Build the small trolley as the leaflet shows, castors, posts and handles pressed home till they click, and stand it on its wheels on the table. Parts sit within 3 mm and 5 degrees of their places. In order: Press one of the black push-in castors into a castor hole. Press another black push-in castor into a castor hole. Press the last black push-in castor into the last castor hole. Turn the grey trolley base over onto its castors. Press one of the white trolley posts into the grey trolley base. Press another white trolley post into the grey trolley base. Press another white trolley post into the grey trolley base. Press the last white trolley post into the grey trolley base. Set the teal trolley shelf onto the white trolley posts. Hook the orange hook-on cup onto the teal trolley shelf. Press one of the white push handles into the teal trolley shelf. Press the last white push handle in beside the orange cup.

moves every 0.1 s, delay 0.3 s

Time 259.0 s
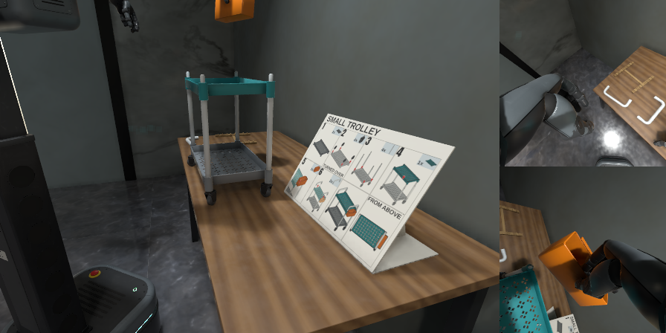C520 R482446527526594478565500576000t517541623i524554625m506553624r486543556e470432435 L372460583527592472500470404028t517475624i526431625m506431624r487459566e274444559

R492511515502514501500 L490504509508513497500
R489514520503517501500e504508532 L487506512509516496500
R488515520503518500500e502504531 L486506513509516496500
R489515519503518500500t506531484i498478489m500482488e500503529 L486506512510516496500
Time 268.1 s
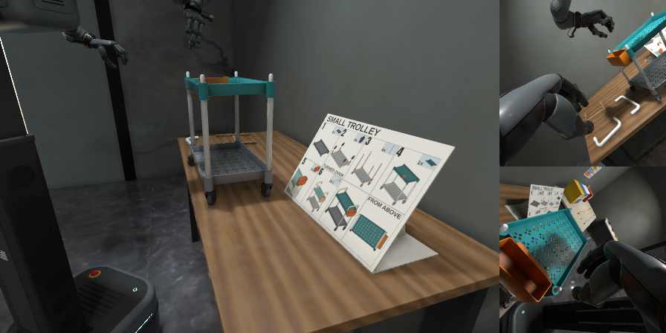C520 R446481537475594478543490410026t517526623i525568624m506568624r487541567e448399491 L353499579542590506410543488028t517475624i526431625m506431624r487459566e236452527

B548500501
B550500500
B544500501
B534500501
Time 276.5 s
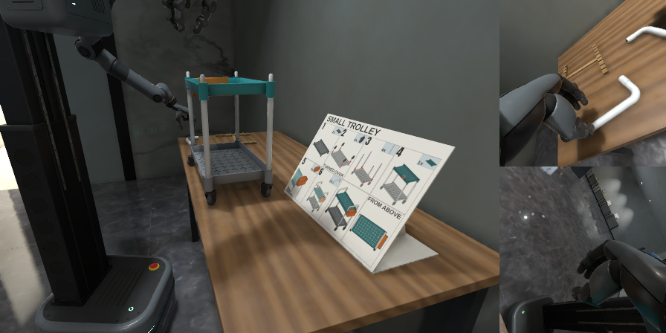C520 R471481409470594516431490429026t517526623i525568624m506568624r487541567e428399390 L416580616503600501408504460036t517479624i526427625m506427624r487459566e327482571

hold
hold
L501499499
hold
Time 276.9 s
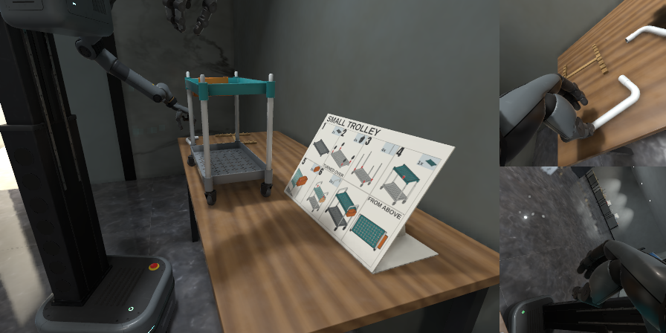C520 R471481409470594516431490429026t517526623i525568624m506568624r487541567e428399390 L417580616503600501408503460036t517479624i526427625m506427624r487459566e327482572

hold
L500500500
hold
L502510498500499500500
L506527495500498500500
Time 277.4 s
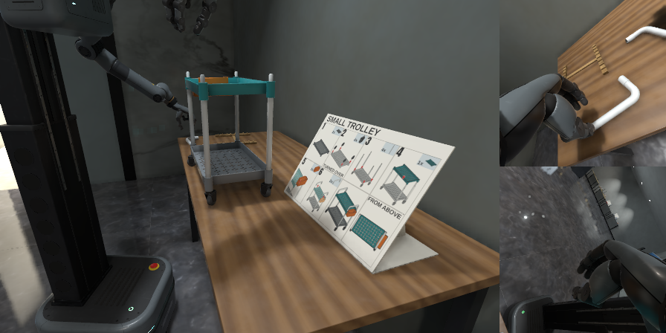C520 R471481409470594516431490429026t517526623i525568624m506568624r487541567e428399390 L417580616503600501408503460036t517479624i526427625m506427624r487459566e327482571

L508537493500497500500
L507536493
L504529495500499501500
L501520498
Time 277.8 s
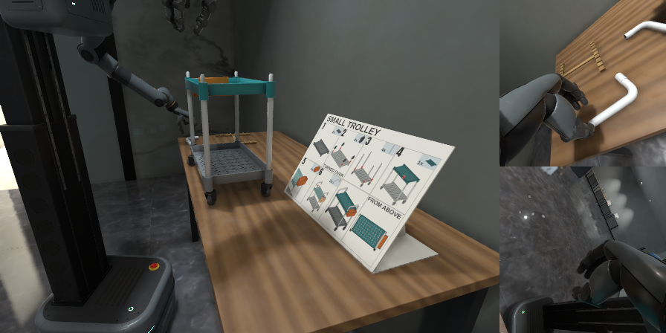C520 R471481409470594516431490429026t517526623i525568624m506568624r487541567e428399390 L419588614503600501409503458036t517479624i526427625m506427624r487459566e330486569

L500513499t500494500i500505500m500505500
L499507500
L500503500t500494500i500505500m500505500
L500501500t500495500i500505500m500505500
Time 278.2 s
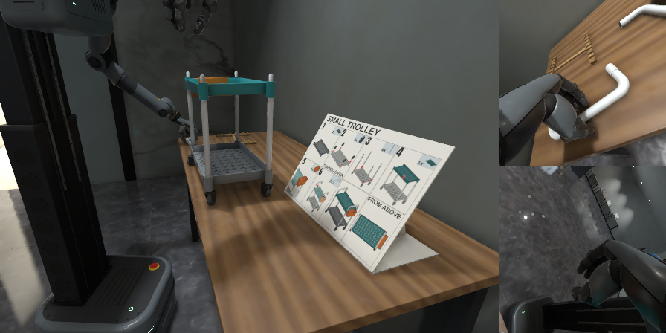C520 R471481409470594516431490429026t517526623i525568624m506568624r487541567e428399390 L421599613502600501410502457036t517479624i526427625m506427624r487459566e339494565

Lt500496500i500505500m500505500
Lt500496500i500505500m500505500
Lt500495500i500505500m500505500
Lt500498500i499505500m500505500
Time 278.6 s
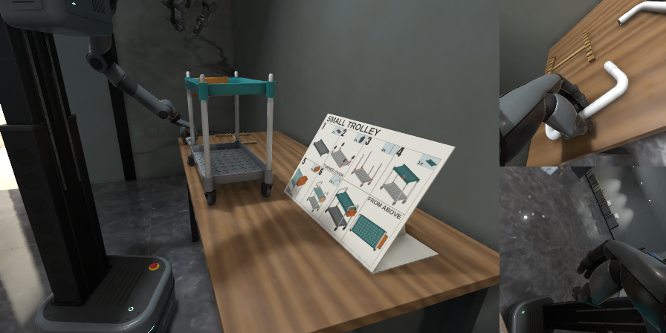C520 R471481409470594516431490429026t517526623i525568624m506568624r487541567e428399390 L420600613502600501410502457021t517472624i525434625m506434625r487459566e340495565

Lt501493498i500504499m500503499
Lt502478492i499509496m500508495r500500498
Lt504466484i499515493m500514492r500500497
Lt505465483i499517493m500516492
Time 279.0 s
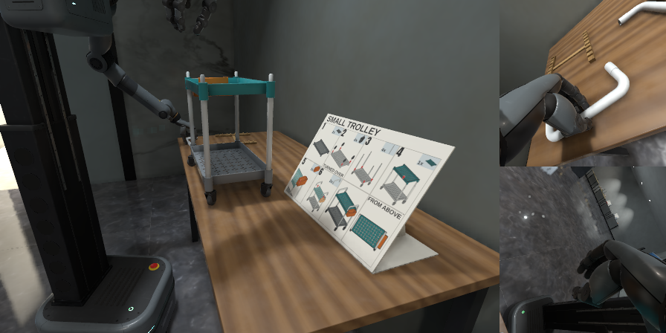C520 R471481409470594516431490429026t517526623i525568624m506568624r487541567e428399390 L420600613502600501410502457015t517470624i525438625m506438625r487459566e340495565

Lt505466484i498519493m500517492r500500497
Lr500500497
L500496500r500500497
L500489500r500500497
L500476501
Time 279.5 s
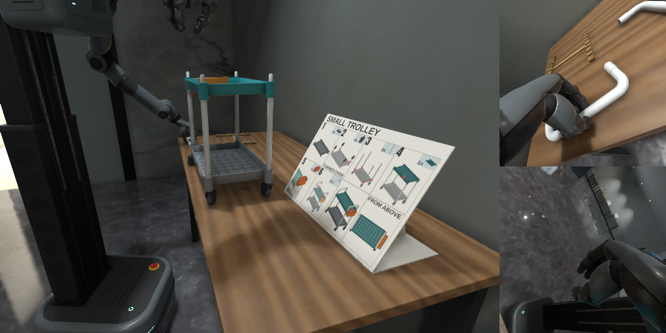C520 R471481409470594516431490429026t517526623i525568624m506568624r487541567e428399390 L420600613502600501410502457012t516467623i525438624m506438624r487459563e340495565

L501463500r500499497
L501454500
L501451500
L501462499r500499499
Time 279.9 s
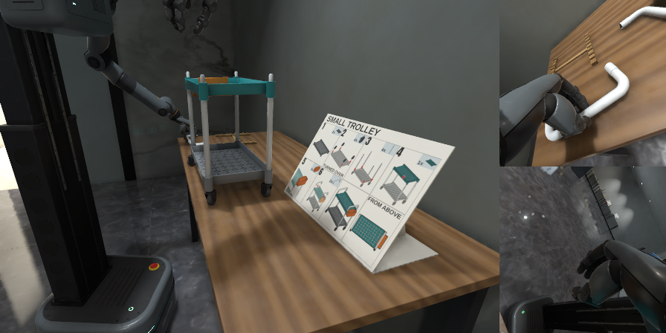C520 R471481409470594516431490429026t517526623i525568624m506568624r487541567e428399390 L420595613502600501410502457012t516467623i525438625m506438624r487459559e336493565

L501482499
L500496500
hold
L500500500500500499500
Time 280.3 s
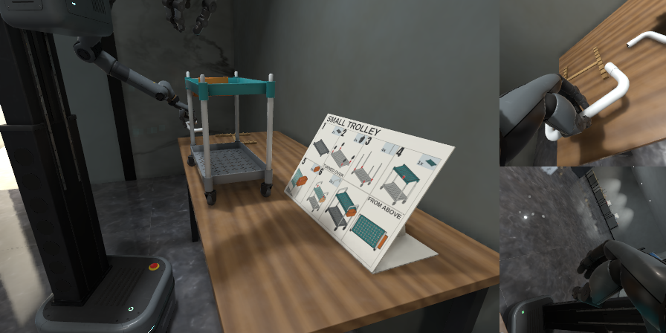C520 R471481409470594516431490429026t517526623i525568624m506568624r487541567e428399390 L420576613502600501410502457012t516467623i525438625m506438624r487458557e327484568

hold
hold
L512483493495498500500
L524466485490496501500
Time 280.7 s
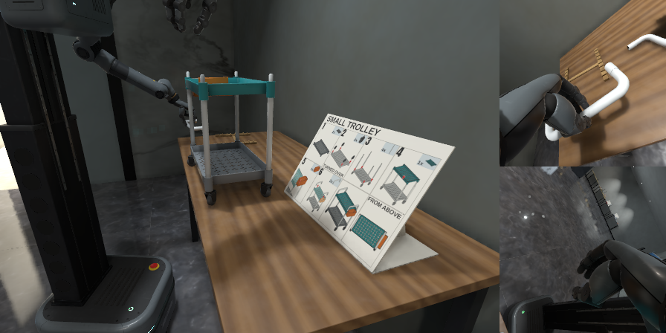C520 R471481409470594516431490429026t517526623i525568624m506568624r487541567e428399390 L420575613502600501410503457012t516467623i525438625m506438624r486458557e326483568

L528458482489495501500
L528458482489495501500
L528458481488496500500e507487520
L528458481488496500500
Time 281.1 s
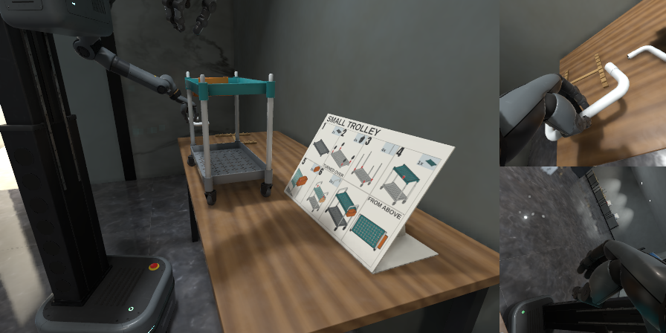C520 R471481409470594516431490429026t517526623i525568624m506568624r487541567e428399390 L425568609502600494411499454012t516467623i525438625m506438624r486458557e326481571

L527460482488496501500
L527459482488496501500
L528459482488496500500
L528459482489495500500
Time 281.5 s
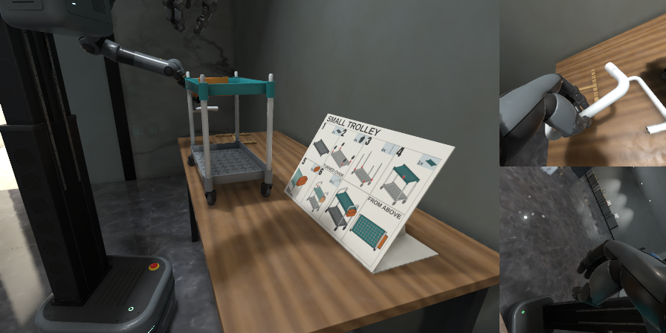C520 R471481409470594516431490429026t517526623i525568624m506568624r487541567e428399390 L437550600502597477414490449012t516467623i525438625m506438624r486458557e329476578

L527459481489495501500
L527459481488496501500
L527459482488496500500
L528459482488496500500
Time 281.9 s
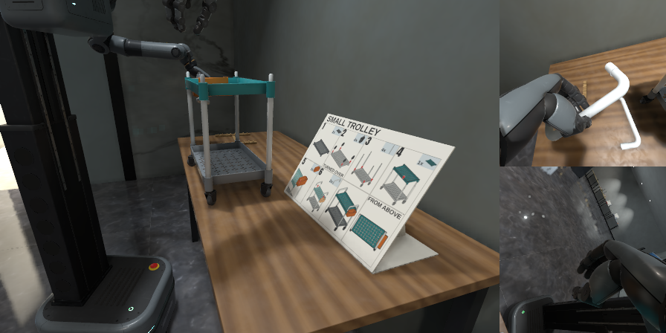C520 R471481409470594516431490429026t517526623i525568624m506568624r487541567e428399390 L448532592504592461418481446012t516467623i525438625m506438624r486458557e335475584

L528459481489496501500
L527460481489496501500
L527460481488495500500
L527460482488495500500
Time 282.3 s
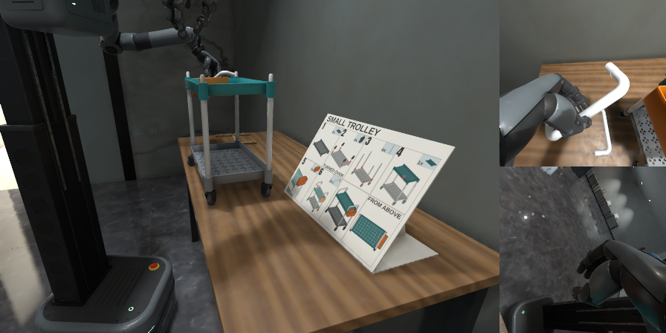C520 R471481409470594516431490429026t517526623i525568624m506568624r487541567e428399390 L460514583506584446422470446012t516467623i525438625m506438624r486458557e346476589

L527459482488496500500t507467484i498519492e532495509
L527459481489496500500
L526461481489496500500
L526460481488495500500
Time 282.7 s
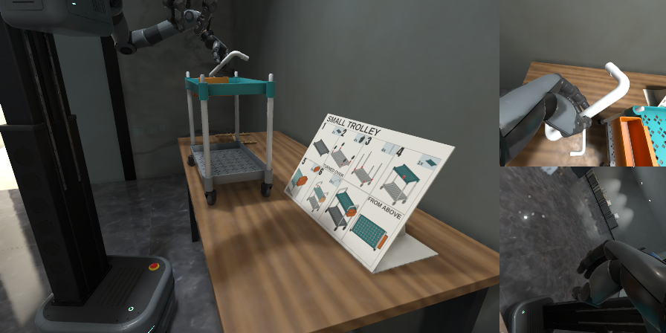C520 R471481409470594516431490429026t517526623i525568624m506568624r487541567e428399390 L472496575509574433426460446012t516467623i525438625m506438624r486458557e359476593

L526460480488495501500
L526461479488495501500
L525464475488495501500
L524467469487495502500
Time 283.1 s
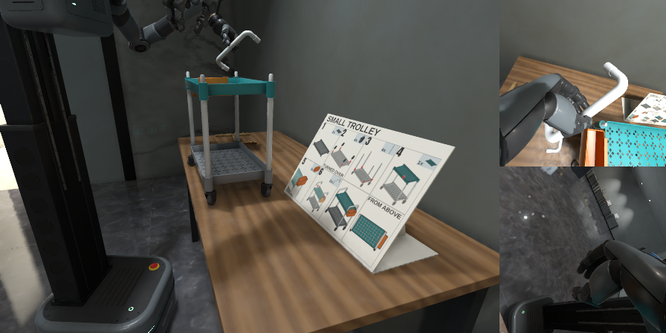C520 R471481409470594516431490429026t517526623i525568624m506568624r487541567e428399390 L483478566513561422429450450012t518467623i525438625m506439624r486458557e374473596

L520473462487495504500
L516479456487494505500
L510489452487494506500
L505497449487495507500
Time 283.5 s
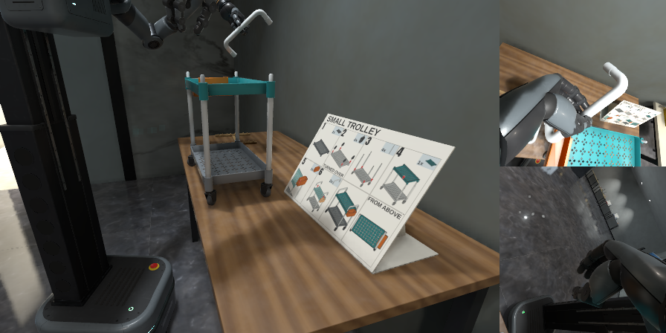C520 R471481409470594516431490429026t517526623i525568624m506568624r487541567e428399390 L494461555517546413434440455012t518467623i525438625m506439624r486458557e388470596

L501504448488495507500t504467484
L498510448490496508500
L496514449491496508500
L495515450491496508500
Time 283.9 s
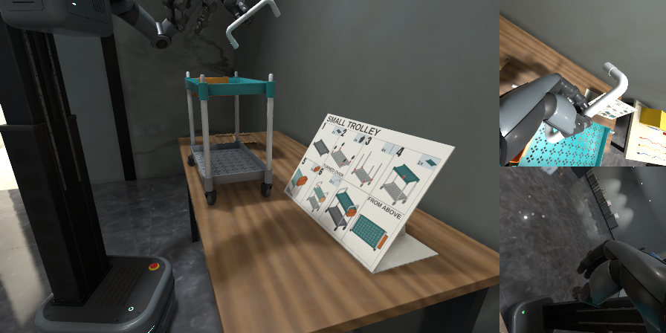C520 R471481409470594516431490429026t517526623i525568624m506568624r487541567e428399390 L499455534521531407444426463012t518467623i525438625m506439624r486458557e399471592

L494516449491497509500
L494515449491497509500
L494515449491496508500
L494515450491496508500
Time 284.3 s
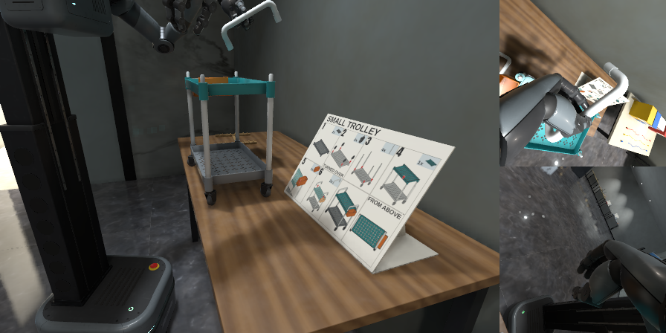C520 R471481409470594516431490429026t517526623i525568624m506568624r487541567e428399390 L498460511524521405457415471012t517467623i525438625m506439624r486458557e404476586

L493515450491497509500
L494515449491497509500
L494515450491496508500
L494516450491496508500
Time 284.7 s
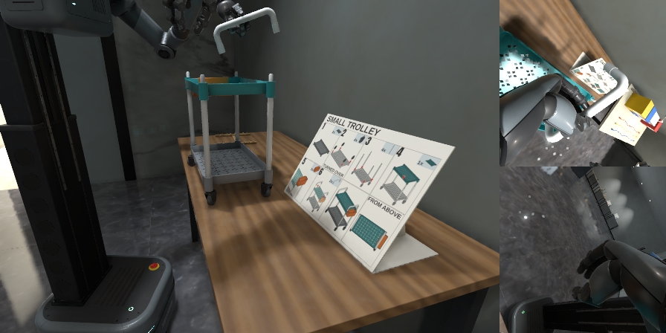C520 R471481409470594516431490429026t517526623i525568624m506568624r487541567e428399390 L496467489527511404469407481012t517467623i525438625m506439624r486458557e409483576

L494516449491496509500e502518462
L494516451491496509500e495525450
L494518458493497507500e486527446
L496519468495498505500e482522453
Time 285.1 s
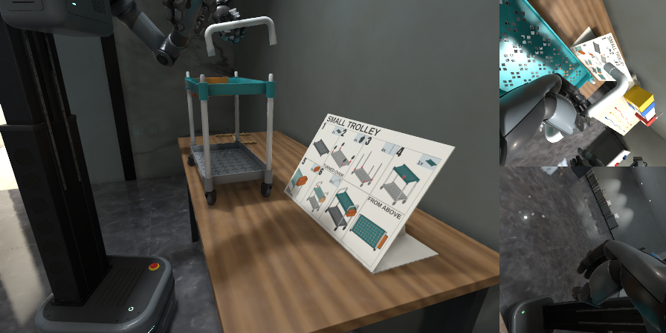C520 R471481409470594516431490429026t517526623i525568624m506568624r487541567e428399390 L493473467531502405483402493012t517467623i525438625m506439624r486458557e412490564

L497518482497498503500e485512473
L498517495
L500510501
hold
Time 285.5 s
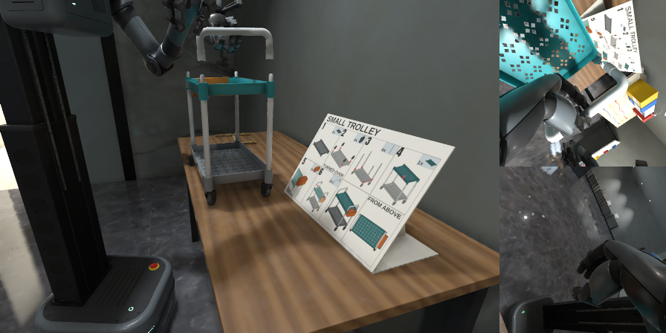C520 R471481408470594516431490429026t517526623i525568624m506568624r487541567e428399390 L491480449535495406494400503012t517467623i525438625m506439624r486458557e408499543

L500500501
hold
hold
hold
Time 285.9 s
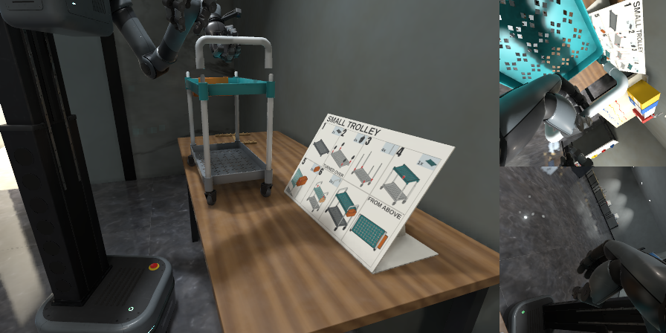C520 R471481409470594516431490429026t517526623i525568624m506568624r487541567e428399390 L491485447536494407495400504012t517467623i525438625m506439624r486458557e405501541

hold
L499499501
hold
hold
